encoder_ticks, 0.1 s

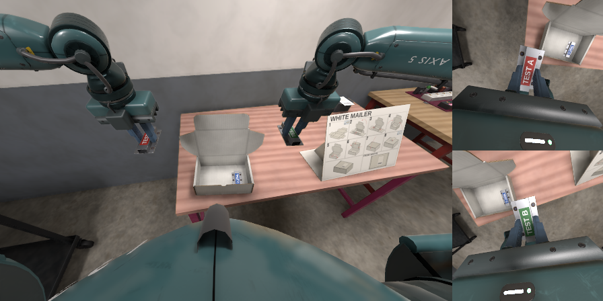R joints 116 52 -104 116 -81 85 63, 427 -204 346, 15 0 -99, 0 -100 0, 23. L joints 128 48 -115 119 -75 78 66, 409 187 355, 16 0 -99, 0 -100 0, 23. Torso joints 489. Base. Head -3 47. Camera 109 -4 617, 68 -4 -73, -5 -100 0
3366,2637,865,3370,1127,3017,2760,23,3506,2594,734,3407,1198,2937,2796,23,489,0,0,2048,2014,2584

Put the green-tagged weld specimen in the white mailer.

3368,2636,866,3369,1130,3019,2760,0,3508,2595,735,3405,1201,2939,2795,0,485,0,0,2048,2015,2584
